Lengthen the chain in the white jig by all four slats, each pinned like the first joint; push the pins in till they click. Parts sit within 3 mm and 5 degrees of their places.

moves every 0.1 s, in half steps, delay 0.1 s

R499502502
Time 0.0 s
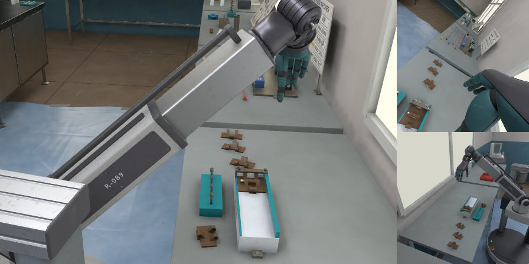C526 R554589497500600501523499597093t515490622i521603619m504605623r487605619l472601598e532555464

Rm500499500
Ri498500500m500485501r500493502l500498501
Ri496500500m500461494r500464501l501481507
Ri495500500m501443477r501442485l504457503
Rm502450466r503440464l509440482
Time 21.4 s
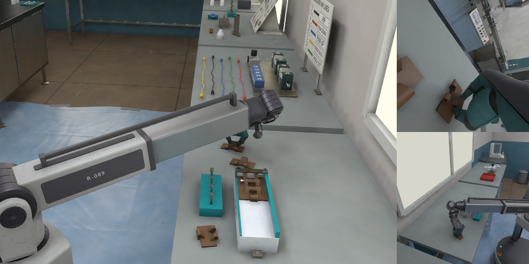C526 R539670580515591540406500535000t515538622i516567623m507533581r492530573l483531564e537627542

R498462493497512497500m500499496r500499496
R499462485495524496500m500499496r500499496l501500498
R498464479493530496500
R499468477492534493500t500506498m500500497r500500497l500500499
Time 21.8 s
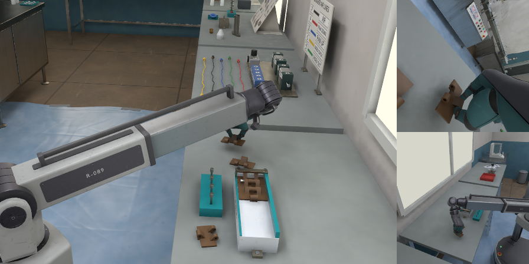C526 R539662578519591536410502543000t515538622i516567623m507532577r492528568l484531560e534619540

R498468479494536494500
R497468476496536494500
R497470476496536494500
R498472474497536495500
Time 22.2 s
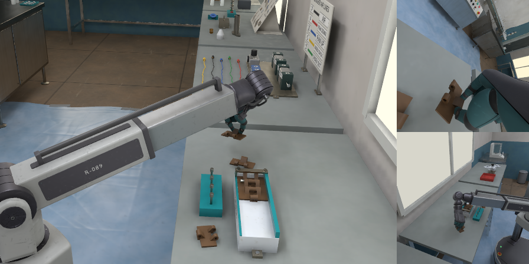C526 R539654573531592525425508565000t515538622i516567623m507532574r492528567l483531558e525611534

R499474470497536495500t501508497i501492499m500500498r500501498
R503480465497536495500t501506497i501494499
R504486461499536496500t501507497i501493499
R506492456499536496500t500506498i500494499m500500499r499500498
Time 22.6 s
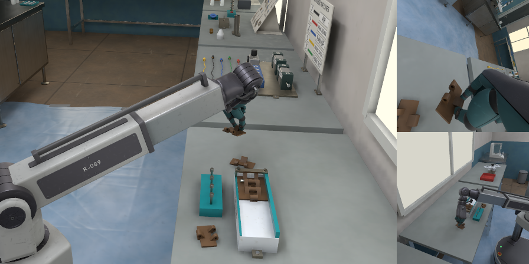C526 R539648566540591513446512583000t515538621i516567623m507533573r492529566l483531558e516605527

R507498452499536497500
R508502448498536499500
R509502446496536499500t501507498i501493499
R509502444496536501500t501506498i501494499
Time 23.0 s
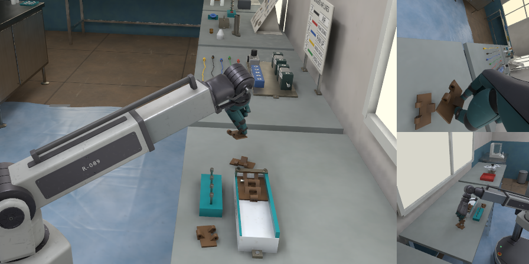C526 R541647554543590501471513595000t515538621i515567623m507533572r492529565l483531558e509605519

R509502444495536503500i501493499
R509502444492536504500i501494499
R508502444492536506500i501493499
R508502442493536508500t501508497i501491499
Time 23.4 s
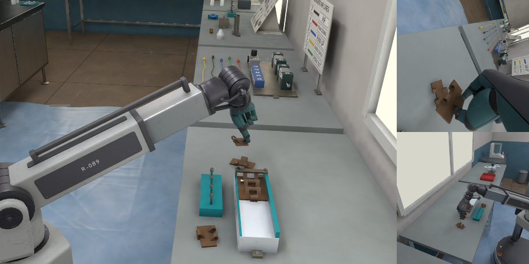C526 R543647541539591486498517599000t515538621i515567623m507533572r492529565l483531558e505604512

R506502441494536506500t501507498i500493499m500500499r500500498l501500500
R506502443494536506500t501506498i500494499
R505502445494536506500t501508497i501493499
R505502445494536504500t501507497i501495499
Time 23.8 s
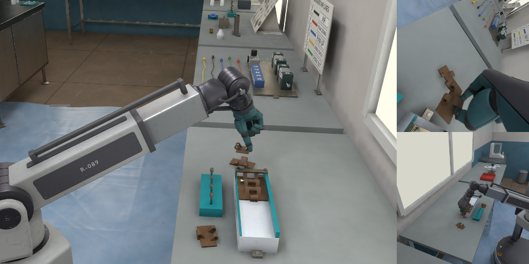C526 R544647528528592472524521595000t515537622i515567623m507533571r492529565l483531557e505603506

R503502444497536503500t501508497i501493499
R501502444497536501500t501509496i501491498m500500499
R501502446498536499500t501505498i501494499
R501502446497536497500t501507498i501492499
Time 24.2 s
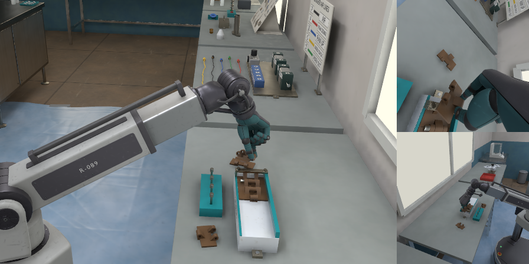C526 R544647515517592464548524584000t515538621i515567623m507533571r492529565l483531557e503602500

R501502446497536497500t501506498i501494499
R499502445499536496500t501507498i501492499
R498502447500536494500t501509496i501491498
R498502447501536492500t501508497i501492498r500500498l501500500
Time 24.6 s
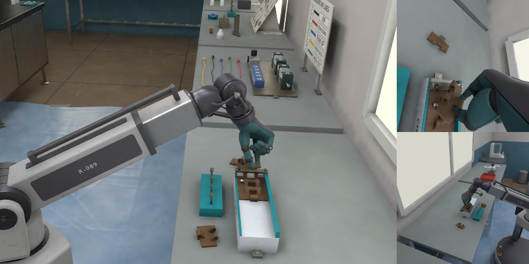C526 R544647502508591460570523568000t515538621i516567623m507533570r492529565l483531557e500603494

R496502446501536492500t501509496i501491498
R496502446501536492500t501507498i501493499
R496502446501536490500t501509497i501491499
R494502448501534490500t501507498i501492499
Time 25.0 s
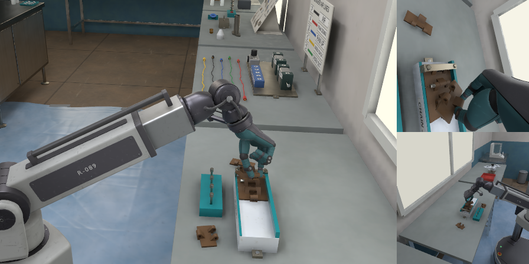C526 R543647490503592460587518546000t515538621i516567623m507533570r492529564l483530557e497604489

R492502447500534487500t501508497i501490498
R494502448500534487500t501507497i501493498
R494504448502534488500t501510496i501491498
R493508449502534486500t501511496i501490498
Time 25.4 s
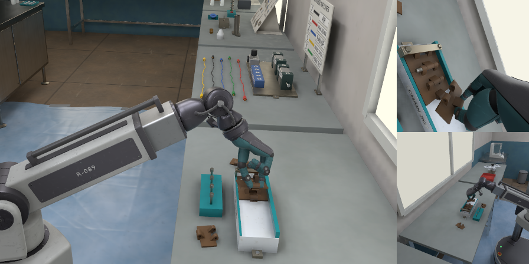C526 R541646478500592461597509522000t515538621i516567623m507533570r492529564l483530557e492607483

R493520462502530486500t501512495i501488498
R495532475502524488500t502514494i502486497
R499536497501514492500t502512495i502487497
R500534513499506496500t501506498i501493499
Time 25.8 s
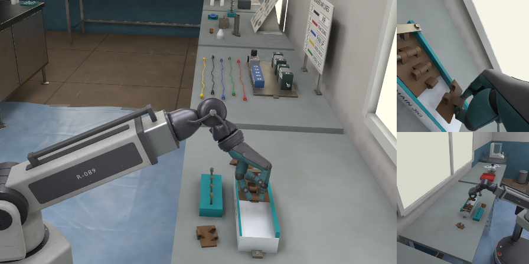C526 R540650469501593463600499499000t515539621i515567623m507533570r492529564l483530557e488612480

R502520513t501505498i500495499
Rm500500501l500500502
Rm500500502r499501499
hold
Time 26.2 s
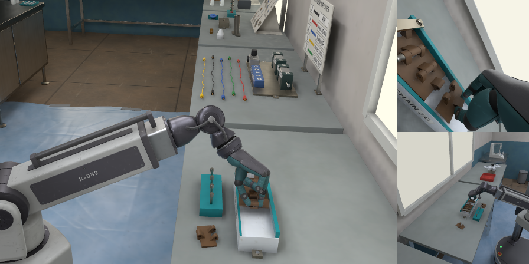C526 R540655471502593463600497497000t515538621i515567623m507533570r492529564l483530557e488616482

R500504500
R501510503497496501500
R505514504496494501500
R507512504
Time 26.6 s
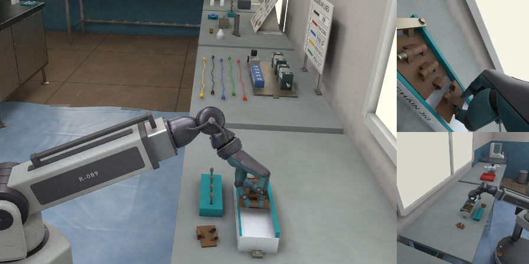C526 R540656471502592462600497499000t515538621i515567623m507533572r492529565l482530558e488617482

R508510502
R506510502
R501512503
R499512502
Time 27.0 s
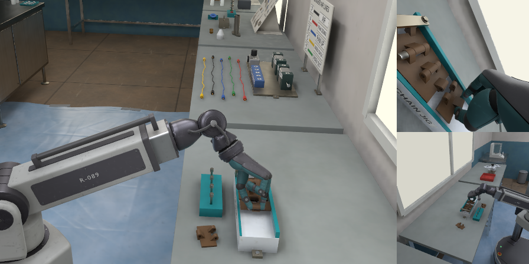C526 R541657471502592461600497499000t515538621i515567623m507533572r492529565l482530558e489618482

R501510503
R501508504
R498506508
R499502510
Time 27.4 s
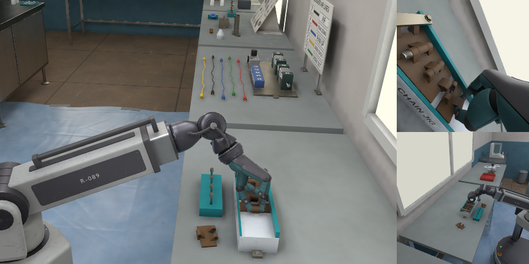C526 R541659472502592461600497499000t515538621i515567623m507533572r492529565l482530558e489620483

R500502513
R500502513
R500502513t500505498m500500501r500500499
R500502513
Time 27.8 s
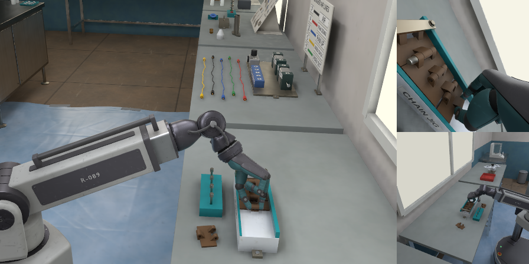C526 R541659474502592461600497499000t515538621i515567623m507533572r492529565l482530558e489620485

hold
R501502504
hold
hold
Rt501505499
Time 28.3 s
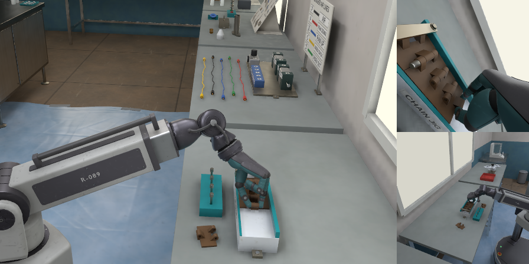C526 R541659476502592461600497499000t515538621i515567623m507532573r492529565l482530558e489620486

R500504500t500502500i500498500r500500499
Rt500499500i500501500r500500499l500500499
R499502502r499500500l500500499
Rt500499500i500501500r499500500l500500501
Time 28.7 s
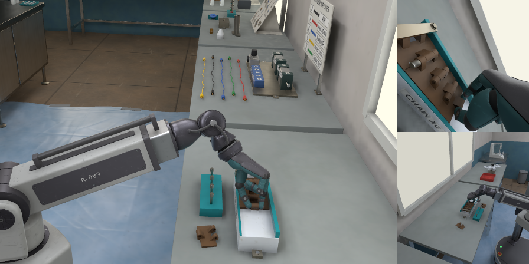C526 R541659476502592461600497499000t515537621i515569623m507533573r492529565l482530557e489620486

R499498502t500499500i500501500r500500501l500500501
R501484504499498502500t500497500i500503500r501500500
R502468507499494504500
R501466515497486510500t500497500m500500501r500500501l501500501
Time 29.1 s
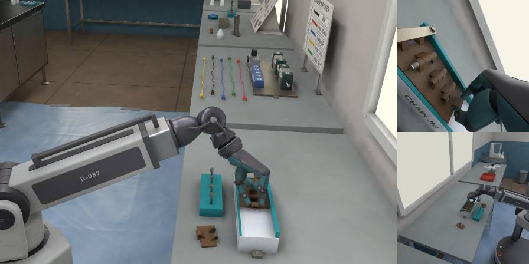C526 R541656476502592461600498501002t514535621i515571623m507533573r492529565l482530558e489618486

R503470524496476518500t500494500i500501500m500502505r499501504l500501504
R504478535495466523500t500492500m500502506r499501506l500501508
R504486545496458526500m500501505l500501505
R504494552496454526500i500499500m499501504r500501503l501500506
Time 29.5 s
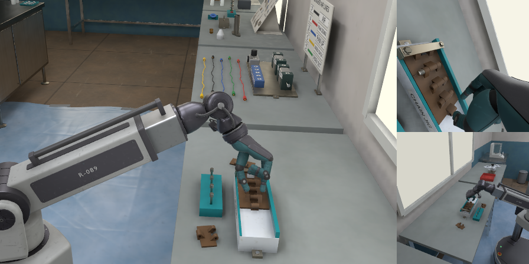C526 R541650482498591458597512522010t514528621i515573623m507534578r492530570l482531563e493610488

R504500552497452524500i500498500r500501503l501501505
R504502554498452520500m500501503r500501503l500501505
R503502556500450519500t501499501i500498500m500501503r499501503l500501502
R503502556500448519500m500501503l500501502
